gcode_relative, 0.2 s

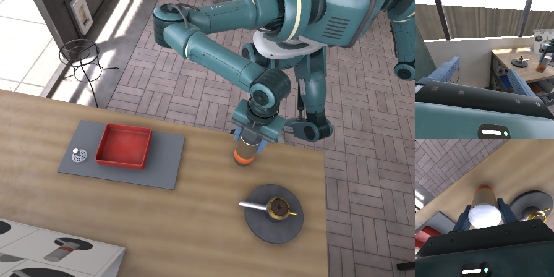R 355 -409 897, 1 -1 -100, 76 65 0, 56. L 422 184 1065, 72 -69 -7, -69 -69 -22, 110. Base. Camera 636 -658 1504, -46 21 -86, 32 95 6

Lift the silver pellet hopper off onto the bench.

T1 G91 G1 X0.0 Y0.0 Z0.0 A0.0 B0.0 C0.0 S75.5
